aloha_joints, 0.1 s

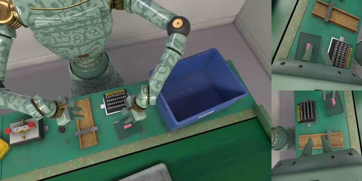R joints 70 30 -56 100 -130 104 -71, 506 -58 120, -6 49 -87, 99 12 1, 29. L joints 107 39 -117 89 -75 52 -63, 567 136 74, 5 -49 -87, -99 -12 1, 29. Torso joints 239. Base. Camera 831 98 930, -41 13 -90, 27 96 2
[1.876, 0.672, -2.036, 1.545, -1.302, 0.915, -1.093, 0.26, 1.219, 0.524, -0.971, 1.739, -2.266, 1.807, -1.232, 0.27, 0.239, 0.000, 0.000, 0.000]

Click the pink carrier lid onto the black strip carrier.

[1.839, 0.642, -2.009, 1.448, -1.275, 0.919, -1.131, 0.26, 1.213, 0.599, -0.947, 1.803, -2.229, 1.833, -1.247, 0.27, 0.239, 0.000, 0.000, 0.000]
